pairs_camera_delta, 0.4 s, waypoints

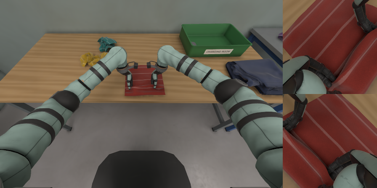R 74 -47 632, -6 94 32, -15 -33 93, 20, tips 13 24 104, 17 57 106, 3 56 105. L -67 -43 631, 9 94 32, -10 33 -94, 18, tips 13 -24 104, 18 -56 106, 4 -53 105. Base. Head 0 48. Camera 534, 0 -55 -84

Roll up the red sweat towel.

R: position x=+1 y=+2 z=-5 rotation rx=+0.4 ry=+0.1 rz=+0.1 grip=+5 thumb thumb_x=-1 thumb_y=-3 thumb_z=+1 index index_x=+1 index_y=+1 index_z=-1 middle middle_x=+0 middle_y=+2 middle_z=+0 | L: position x=-1 y=+3 z=-5 rotation rx=+0.1 ry=+0.0 rz=+0.0 grip=+6 thumb thumb_x=+0 thumb_y=+4 thumb_z=+1 index index_x=+0 index_y=-1 index_z=-1 middle middle_x=+0 middle_y=-4 middle_z=+0 | base forward=-1 left=+0 turn_left=+0.0 | head pan=-0.1 tilt=+0.0
